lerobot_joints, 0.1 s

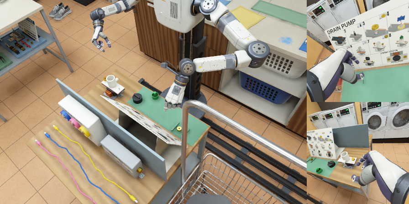R joints -16 47 19 123 84 -59 26, 433 -270 187, 0 74 -67, 100 0 1, 21, tips 15 22 124, 15 72 125, 6 43 75, -10 40 67, -21 39 60. L joints 52 71 -60 119 46 -64 74, 536 308 174, 7 -21 -97, -95 -31 0, 21, tips 15 -21 124, 15 -73 125, 6 -43 74, -10 -40 66, -21 -39 59. Torso joints 818. Base. Camera 1075 786 1146, -41 -45 -79, -65 75 -8
{"right_j1.pos": -16.0, "right_j2.pos": 46.9, "right_j3.pos": 18.8, "right_j4.pos": 122.9, "right_j5.pos": 83.7, "right_j6.pos": -59.5, "right_j7.pos": 26.4, "right_grip.pos": 22, "right_thumb_x.pos": 15.1, "right_thumb_y.pos": 21.6, "right_thumb_z.pos": 124.0, "right_index_x.pos": 15.4, "right_index_y.pos": 72.4, "right_index_z.pos": 124.9, "right_middle_x.pos": 6.2, "right_middle_y.pos": 43.4, "right_middle_z.pos": 74.5, "right_ring_x.pos": -9.8, "right_ring_y.pos": 40.2, "right_ring_z.pos": 66.6, "right_little_x.pos": -21.5, "right_little_y.pos": 39.1, "right_little_z.pos": 59.9, "left_j1.pos": 51.8, "left_j2.pos": 71.0, "left_j3.pos": -60.1, "left_j4.pos": 118.6, "left_j5.pos": 46.3, "left_j6.pos": -63.8, "left_j7.pos": 74.1, "left_grip.pos": 22, "left_thumb_x.pos": 14.8, "left_thumb_y.pos": -21.5, "left_thumb_z.pos": 124.2, "left_index_x.pos": 15.1, "left_index_y.pos": -72.5, "left_index_z.pos": 125.4, "left_middle_x.pos": 6.5, "left_middle_y.pos": -43.3, "left_middle_z.pos": 73.8, "left_ring_x.pos": -9.9, "left_ring_y.pos": -40.4, "left_ring_z.pos": 65.7, "left_little_x.pos": -21.4, "left_little_y.pos": -39.3, "left_little_z.pos": 59.4, "t1.pos": 818.4, "forward.pos": 0.0, "left.pos": 0.0, "turn_left.pos": 0.0}

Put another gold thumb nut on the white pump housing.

{"right_j1.pos": -15.8, "right_j2.pos": 46.9, "right_j3.pos": 18.7, "right_j4.pos": 122.8, "right_j5.pos": 83.7, "right_j6.pos": -59.5, "right_j7.pos": 26.4, "right_grip.pos": 23, "right_thumb_x.pos": 15.2, "right_thumb_y.pos": 21.3, "right_thumb_z.pos": 124.0, "right_index_x.pos": 15.2, "right_index_y.pos": 72.6, "right_index_z.pos": 124.9, "right_middle_x.pos": 6.1, "right_middle_y.pos": 43.6, "right_middle_z.pos": 74.0, "right_ring_x.pos": -9.9, "right_ring_y.pos": 40.4, "right_ring_z.pos": 66.1, "right_little_x.pos": -21.3, "right_little_y.pos": 39.1, "right_little_z.pos": 60.0, "left_j1.pos": 45.9, "left_j2.pos": 76.0, "left_j3.pos": -60.1, "left_j4.pos": 114.8, "left_j5.pos": 44.4, "left_j6.pos": -55.3, "left_j7.pos": 78.8, "left_grip.pos": 22, "left_thumb_x.pos": 14.7, "left_thumb_y.pos": -21.6, "left_thumb_z.pos": 124.2, "left_index_x.pos": 15.0, "left_index_y.pos": -73.1, "left_index_z.pos": 125.2, "left_middle_x.pos": 6.5, "left_middle_y.pos": -43.8, "left_middle_z.pos": 73.6, "left_ring_x.pos": -10.0, "left_ring_y.pos": -40.4, "left_ring_z.pos": 65.9, "left_little_x.pos": -20.9, "left_little_y.pos": -39.1, "left_little_z.pos": 59.3, "t1.pos": 818.3, "forward.pos": 0.0, "left.pos": 0.0, "turn_left.pos": 0.0}
